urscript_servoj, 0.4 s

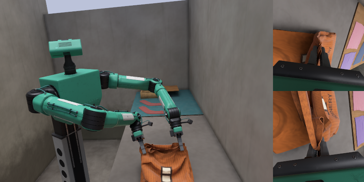R joints 85 -3 -114 94 55 -92 70, 540 67 167, 51 -30 -80, 41 -73 54, 10. L joints 75 42 -93 86 -103 43 -100, 724 184 180, 41 -37 -84, 42 -74 53, 9. Torso joints 768. Base. Camera 1135 -752 840, -58 77 -28, 81 58 -8
servoj([1.4789, -0.0547, -1.9848, 1.6418, 0.9633, -1.6125, 1.2294]) # right
rq_move(233) # right
servoj([1.3124, 0.7330, -1.6239, 1.5054, -1.8057, 0.7514, -1.7483]) # left
rq_move(233) # left
set_torso([0.768])
set_base([0.000, 0.000, 0.0000])

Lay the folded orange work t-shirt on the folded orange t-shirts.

servoj([1.4472, -0.1262, -2.0030, 1.5884, 0.9568, -1.6483, 1.2448]) # right
rq_move(241) # right
servoj([1.2797, 0.7858, -1.6352, 1.5266, -1.7891, 0.6675, -1.7846]) # left
rq_move(242) # left
set_base([0.000, 0.000, 0.0002])
